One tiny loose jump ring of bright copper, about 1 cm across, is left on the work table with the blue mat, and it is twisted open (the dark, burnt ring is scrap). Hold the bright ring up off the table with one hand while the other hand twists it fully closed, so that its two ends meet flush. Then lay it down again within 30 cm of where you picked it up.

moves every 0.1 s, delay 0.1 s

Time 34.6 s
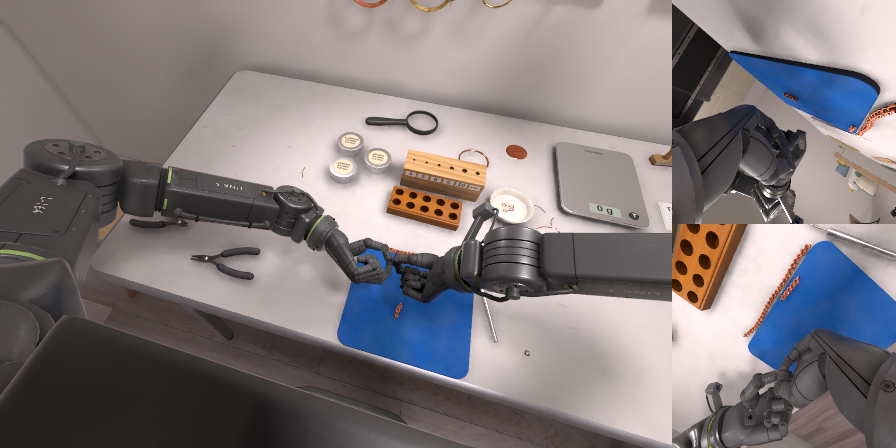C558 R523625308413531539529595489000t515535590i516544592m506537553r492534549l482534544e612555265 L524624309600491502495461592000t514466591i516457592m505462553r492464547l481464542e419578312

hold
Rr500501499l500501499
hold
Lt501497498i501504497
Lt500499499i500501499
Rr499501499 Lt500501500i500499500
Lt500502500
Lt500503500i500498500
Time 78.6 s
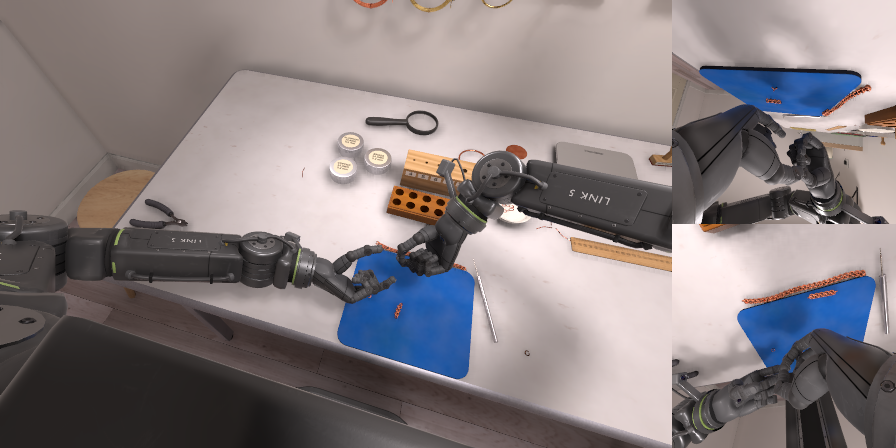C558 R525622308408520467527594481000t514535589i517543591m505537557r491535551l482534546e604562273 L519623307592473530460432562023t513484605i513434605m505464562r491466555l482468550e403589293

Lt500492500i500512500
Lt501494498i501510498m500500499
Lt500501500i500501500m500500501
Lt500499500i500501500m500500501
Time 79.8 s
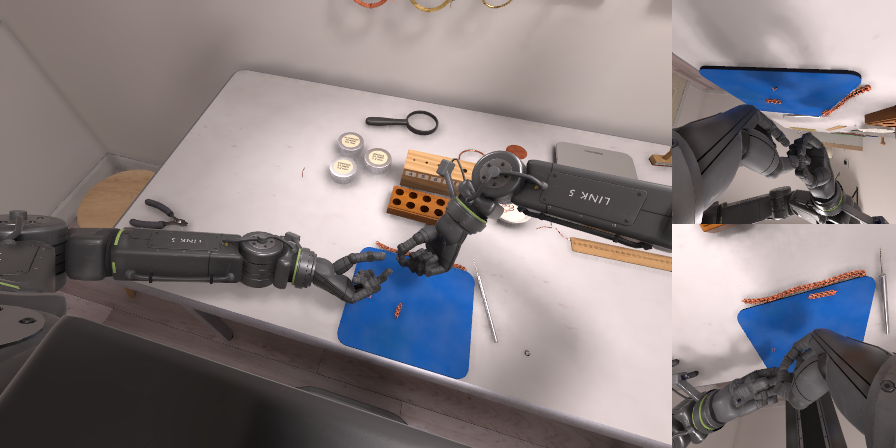C558 R525622308408520467527594481000t514535589i517543591m505537557r491535551l482534546e604562273 L519623307592473530460432562008t512475604i513446605m505464563r492466556l482467550e403589293

L502499500
hold
hold
L501499499
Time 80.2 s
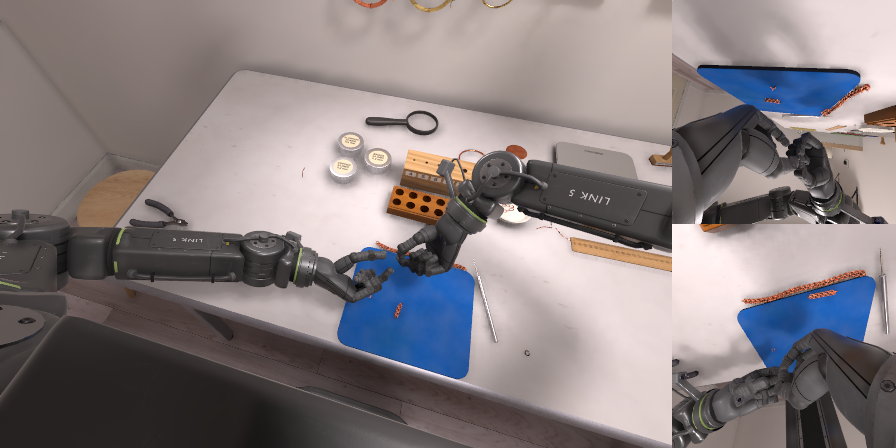C558 R525622308408520467527594481000t514535589i517543591m505537557r491535551l482534546e604562273 L520623307592473530460432562008t512476604i513446605m505464563r492466556l482467550e403589293

L502499499
hold
L502499500
hold
Ri500499499
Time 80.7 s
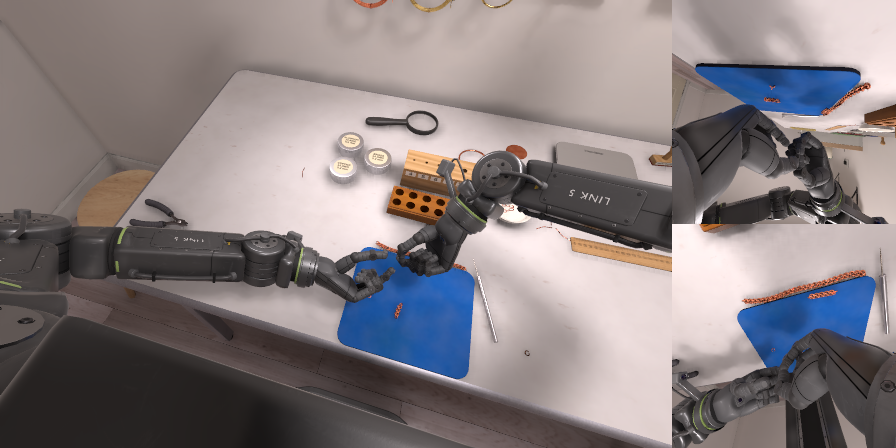C558 R525622308408520467527594481000t514535589i517543591m505537557r491535551l482534546e604562273 L520623307592473530460432562008t512476604i513446605m505464563r492466556l482467550e403589294

L501499499
hold
L501499499
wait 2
Lt500501501i500498501
Lt500508502i499489502
Lt500520502i499477501
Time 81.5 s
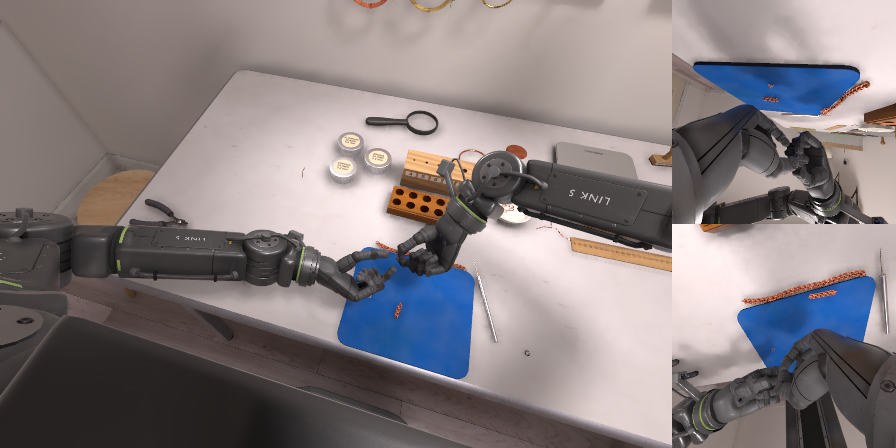C558 R525622308408520467527594481000t514535589i517544591m505537557r491535551l482534546e604562273 L520623307592473530460432562010t512476605i513445606m505464563r492466556l482467550e404589294

Lt500529499i500471498
Lt500527497i501476496
Li501486497
hold
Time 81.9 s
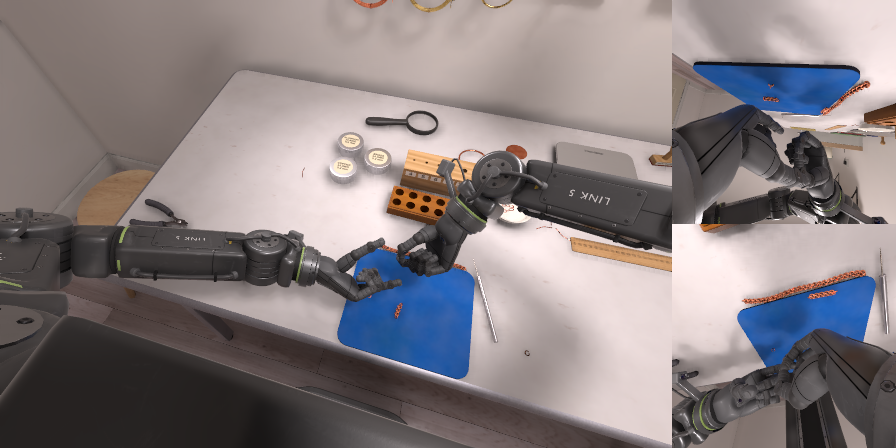C558 R525622308408520467527594481000t514535589i517544591m505537557r491535551l482534546e604562273 L521623307592473530460432562053t512505604i512415605m505464563r492466556l482467550e404589294

hold
hold
R507499495501505501500t501501500i500499500m500500501l500500501e509497492 L499499497496502507500t500492500i500505502
R515499491502509502500t501497500i500503500m500500503r500500502e519496481 L498499495493505514500t501487496i500510499
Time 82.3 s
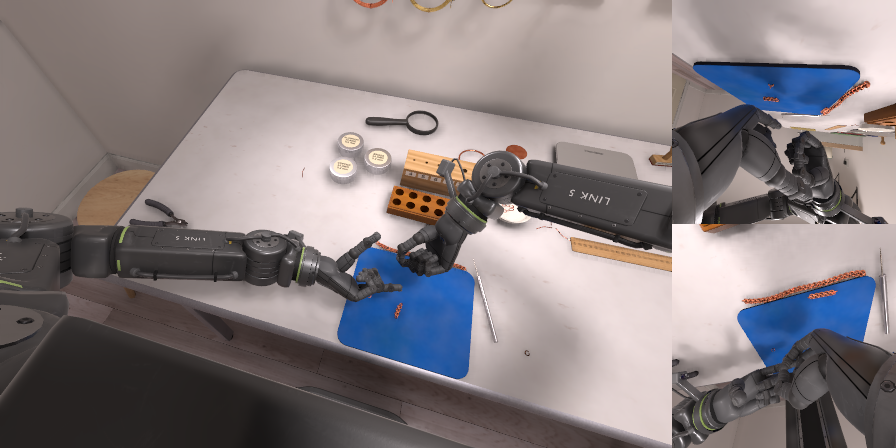C558 R525622308408520467527594481000t514535589i517544591m505537557r491535551l482534546e605562272 L520623307592474530460433562060t512510603i513411604m505464563r492466556l482467550e404588295

R521498488503512503500t500494501i499507501m500500505r500500503l500500502e525496473 L496500495491507519500t500484489i500511496
R523498488504512504500t500493501i499507501r500500502l500500502 L496503495490507520500t500487488i500511490
R523498488504512503500t500495501r500500502 L495505495490507521500t500489490i500511487
R522499488504512503500i499502500l500500501 L495506495490508521500t501489496i500510491
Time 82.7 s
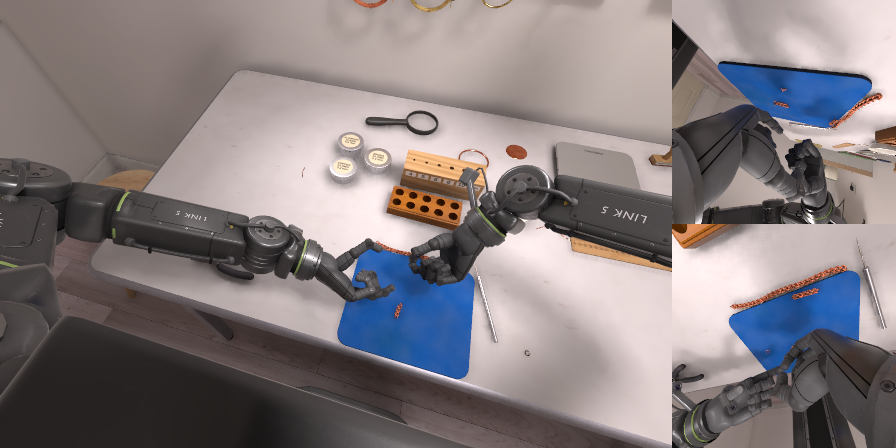C558 R531621305403517481521596481002t514529590i516550592m505537562r491535553l482534548e614561262 L520624305597496525479433572034t513492593i513426598m505464563r492466556l482467550e409571309

R522498488504512503500l500500501 L495508496490508522500t501491498i501510495
R521499488504511503500t500501500i499499500r500500501 L496509497490508522500t501489499i501510499
R515499491503508502500i500499500 L497510497490508522500t501491500i501512500
Rr500499501 L497510497490508522500t501494500i502511500
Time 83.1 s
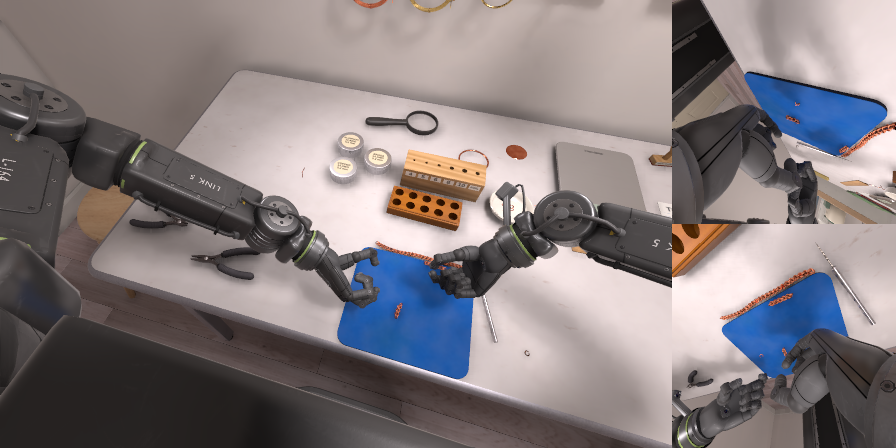C558 R539621302401514495515597483003t514528590i515551592m506537562r491535554l481534549e620561251 L518628304596523515502440580016t514480590i514439591m505464563r492466556l482467550e420555319

L497511497491508522500i501505500
L498511498491507521500t500496500i500504500
L499511498490507521500t500501499i501506498m500500499r500500499l500500499
L499510497490507521500t500503500i500502500m500500499r500500499l501500500
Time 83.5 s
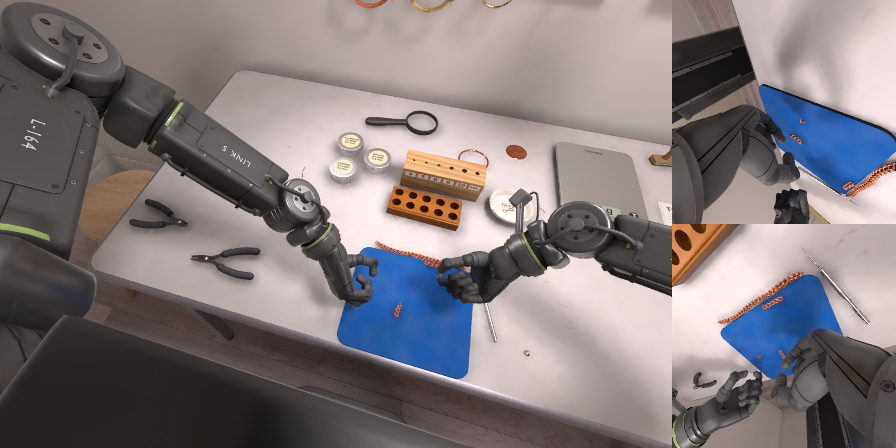C558 R540621301401514498514598484002t514529590i515550592m506537562r491534555l481534549e620561250 L517633303588548502523453585006t515474591i515447592m505464563r492466556l482467550e436545324

L499509497490508521500t500499500m500499500r501500500e539493505
L500508498491508521500t501493497i501506497m500500499r500500499l500500499e532503503
L500508499490508521500t500499500i500499500m500500501r500500501l499500500e527511502
L501507500490507521500t500498499i500502499m500501500r499500500l499500500e526513501
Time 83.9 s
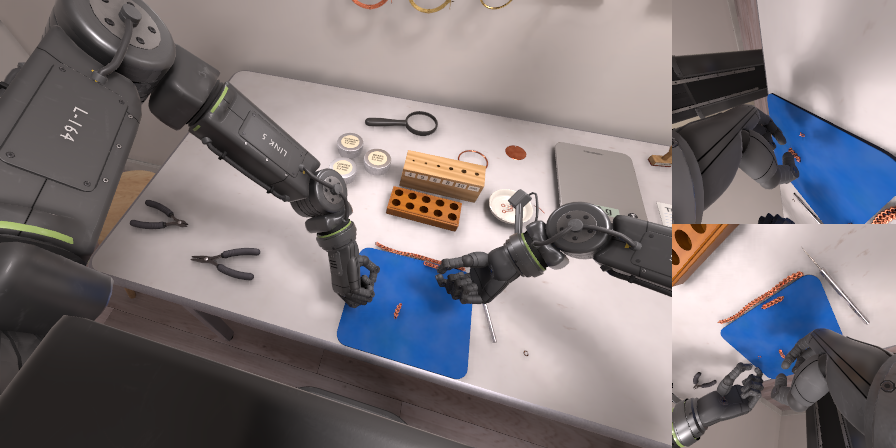C557 R540620300401514497514598484002t514529590i515550592m506537562r491534555l481534549e621559248 L517635300573567488541472587001t515472589i516452590m505463562r492466555l482467550e448543323

L501504500490507521500t499501501i499496502m500500501r500500501l500500501e525517501
Re499501502 L501502500491507519500t500500501e522519499
L501503500494505513500
L500504500e505515499
